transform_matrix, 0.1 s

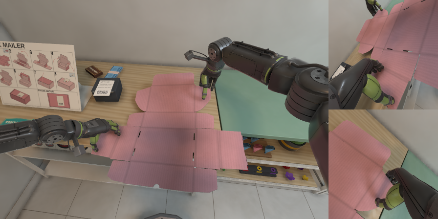R 631 -102 102, -37 1 -93, 93 0 -37, 52, tips 15 14 124, 21 82 125, 4 81 125, -13 82 122, -27 83 109. L 395 278 17, 5 -3 -100, -80 60 -5, 86, tips 15 6 123, 21 -96 125, 6 -93 126, -12 -96 122, -27 -96 107. Base. Head 7 48. Camera 100 9 570, 66 8 -75, 12 -99 0
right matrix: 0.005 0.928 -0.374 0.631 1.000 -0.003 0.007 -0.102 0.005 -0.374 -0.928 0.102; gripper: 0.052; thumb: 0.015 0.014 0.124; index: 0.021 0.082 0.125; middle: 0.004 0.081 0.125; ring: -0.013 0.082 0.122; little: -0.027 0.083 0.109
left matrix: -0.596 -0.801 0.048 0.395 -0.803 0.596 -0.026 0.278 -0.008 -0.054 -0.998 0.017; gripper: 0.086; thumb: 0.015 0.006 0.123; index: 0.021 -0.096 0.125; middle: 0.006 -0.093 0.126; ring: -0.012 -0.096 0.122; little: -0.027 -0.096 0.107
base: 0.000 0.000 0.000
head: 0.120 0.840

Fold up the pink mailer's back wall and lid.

right matrix: -0.005 0.927 -0.374 0.619 1.000 0.006 0.003 -0.102 0.005 -0.374 -0.927 0.121; index: 0.021 0.079 0.125; ring: -0.013 0.081 0.122
left matrix: -0.581 -0.814 0.001 0.391 -0.813 0.581 -0.031 0.281 0.025 -0.019 -1.000 0.002; gripper: 0.071; thumb: 0.024 0.001 0.124; middle: 0.004 -0.092 0.127; little: -0.028 -0.096 0.106
